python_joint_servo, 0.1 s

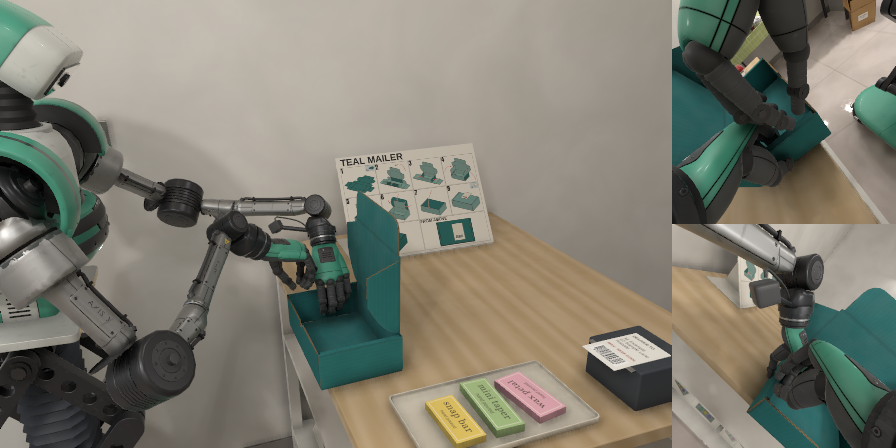R joints 33 16 -57 110 0 -75 50, 460 67 104, 20 12 -97, 94 25 22, 3, tips 15 38 124, 21 56 126, 4 56 125, -12 57 122, -27 58 110. L joints 50 21 -47 65 76 -78 -68, 519 72 30, -1 4 -100, 7 100 4, 4, tips 16 -40 122, 20 -59 125, 4 -59 125, -13 -58 120, -28 -56 109. Torso joints 317. Base. Camera 271 -985 624, 25 91 -35, 96 -28 -5
right.servo_j([0.569, 0.275, -0.996, 1.921, -0.004, -1.306, 0.871])
right.gripper.move(0.003)
right.move_thumb(0.015, 0.038, 0.124)
right.move_index(0.021, 0.056, 0.126)
right.move_middle(0.004, 0.056, 0.125)
right.move_ring(-0.012, 0.057, 0.122)
right.move_little(-0.027, 0.058, 0.110)
left.servo_j([0.876, 0.361, -0.822, 1.138, 1.335, -1.365, -1.194])
left.gripper.move(0.004)
left.move_thumb(0.016, -0.040, 0.122)
left.move_index(0.020, -0.059, 0.125)
left.move_middle(0.004, -0.059, 0.125)
left.move_ring(-0.013, -0.058, 0.120)
left.move_little(-0.028, -0.056, 0.109)
torso.move(0.317)
base.move(0.000, 0.000, 0.000)

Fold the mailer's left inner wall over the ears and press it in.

right.servo_j([0.572, 0.273, -0.994, 1.912, 0.001, -1.301, 0.868])
right.gripper.move(0.004)
right.move_thumb(0.015, 0.037, 0.125)
left.servo_j([0.879, 0.350, -0.828, 1.108, 1.330, -1.360, -1.207])
left.gripper.move(0.000)
left.move_thumb(0.017, -0.063, 0.111)
left.move_index(0.020, -0.044, 0.120)
left.move_middle(0.004, -0.058, 0.124)
left.move_ring(-0.012, -0.056, 0.120)
left.move_little(-0.027, -0.055, 0.109)
base.move(0.002, 0.000, 0.000)
